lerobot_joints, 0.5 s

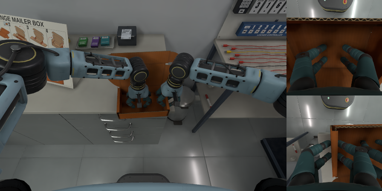R joints 71 38 -90 99 77 -76 -32, 453 -105 936, -1 11 -99, -6 99 11, 9, tips 18 -14 129, 19 11 128, -19 11 128, -19 -14 129. L joints 88 12 -115 82 91 -64 -16, 462 18 912, 0 -1 -100, -6 100 -1, 37, tips 18 27 131, 19 -26 131, -19 -26 131, -19 25 130. Torso joints 798. Base. Head 0 56. Camera 121 -1 1485, 55 0 -83, 0 -100 0
{"right_j1.pos": 71.0, "right_j2.pos": 37.5, "right_j3.pos": -89.7, "right_j4.pos": 98.7, "right_j5.pos": 76.5, "right_j6.pos": -76.2, "right_j7.pos": -31.7, "right_grip.pos": 8, "right_thumb_x.pos": 18.4, "right_thumb_y.pos": -14.2, "right_thumb_z.pos": 128.6, "right_index_x.pos": 18.6, "right_index_y.pos": 11.3, "right_index_z.pos": 127.7, "right_middle_x.pos": -18.6, "right_middle_y.pos": 11.5, "right_middle_z.pos": 127.7, "right_ring_x.pos": -18.6, "right_ring_y.pos": -13.6, "right_ring_z.pos": 128.8, "left_j1.pos": 87.6, "left_j2.pos": 12.2, "left_j3.pos": -114.8, "left_j4.pos": 82.3, "left_j5.pos": 91.2, "left_j6.pos": -64.3, "left_j7.pos": -16.1, "left_grip.pos": 33, "left_thumb_x.pos": 18.2, "left_thumb_y.pos": 27.0, "left_thumb_z.pos": 130.7, "left_index_x.pos": 18.6, "left_index_y.pos": -26.3, "left_index_z.pos": 131.0, "left_middle_x.pos": -18.6, "left_middle_y.pos": -26.2, "left_middle_z.pos": 131.0, "left_ring_x.pos": -18.6, "left_ring_y.pos": 24.8, "left_ring_z.pos": 130.4, "t1.pos": 797.7, "forward.pos": 0.0, "left.pos": 0.0, "turn_left.pos": 0.0, "pan.pos": -0.2, "tilt.pos": 56.4}

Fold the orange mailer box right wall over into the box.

{"right_j1.pos": 73.0, "right_j2.pos": 29.7, "right_j3.pos": -93.5, "right_j4.pos": 94.5, "right_j5.pos": 71.9, "right_j6.pos": -83.8, "right_j7.pos": -26.3, "right_grip.pos": 10, "right_thumb_x.pos": 18.4, "right_thumb_y.pos": -15.2, "right_thumb_z.pos": 128.7, "right_index_x.pos": 18.6, "right_index_y.pos": 12.9, "right_index_z.pos": 127.5, "right_middle_x.pos": -18.6, "right_middle_y.pos": 12.7, "right_middle_z.pos": 127.7, "right_ring_x.pos": -18.6, "right_ring_y.pos": -11.5, "right_ring_z.pos": 127.5, "left_j1.pos": 87.0, "left_j2.pos": 11.7, "left_j3.pos": -115.4, "left_j4.pos": 81.6, "left_j5.pos": 90.6, "left_j6.pos": -63.9, "left_j7.pos": -16.1, "left_grip.pos": 20, "left_thumb_x.pos": 18.3, "left_thumb_y.pos": 21.7, "left_thumb_z.pos": 130.3, "left_index_x.pos": 18.6, "left_index_y.pos": -18.4, "left_index_z.pos": 130.1, "left_middle_x.pos": -18.6, "left_middle_y.pos": -18.7, "left_middle_z.pos": 129.7, "left_ring_x.pos": -18.6, "left_ring_y.pos": 19.0, "left_ring_z.pos": 130.3, "t1.pos": 796.7, "forward.pos": -0.1, "left.pos": 0.1, "turn_left.pos": 0.0, "pan.pos": -0.2, "tilt.pos": 56.4}
